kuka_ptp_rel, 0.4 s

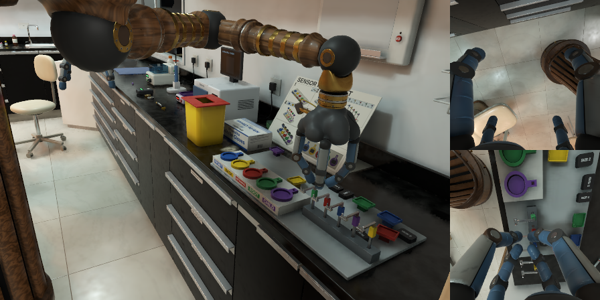R joints -8 90 95 125 95 87 146, 389 -605 150, 2 -1 -100, 11 -99 1, 22, tips 0 -21 179, 20 0 178, 0 21 179, -20 0 179. L joints 67 105 -86 131 -76 83 -25, 508 266 264, 0 0 -100, 0 -100 0, 195, tips 0 110 179, 110 0 179, 0 -110 179, -110 0 179. Torso joints 369. Base. Camera -336 -696 506, 83 40 -39, 45 -89 4

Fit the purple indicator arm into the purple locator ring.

R: PTP_REL {A1 10.45, A2 0.37, A3 -1.18, A4 -4.84, A5 -0.63, A6 0.79, A7 -9.15}
R: GRIP(21.4)
L: PTP_REL {A1 0.18, A2 0.46, A3 0.99, A4 -0.29, A5 1.02, A6 0.48, A7 -0.30}
SET_torso({t1 -8.5})
